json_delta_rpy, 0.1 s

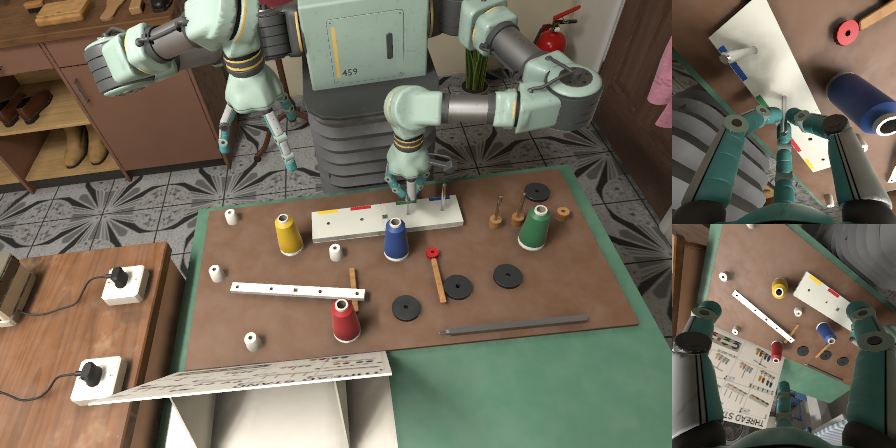R 401 -209 338, 0 0 -100, 0 100 0, 142, tips 0 -82 147, 71 41 147, -71 41 147. L 350 52 94, 0 0 -100, 100 -1 0, 7, tips 0 12 146, 10 -5 146, -11 -6 146. Base. Camera 1073 -63 878, -64 -5 -76, 6 99 -12

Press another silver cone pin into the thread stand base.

{"left": {"position": {"x": 1.1, "y": 3.1, "z": 18.0}, "rotation": {"roll": -0.1, "pitch": 0.0, "yaw": 1.5}, "grip": 0.11, "index": {"index_x": 1.6, "index_y": -1.5, "index_z": 0.7}}}
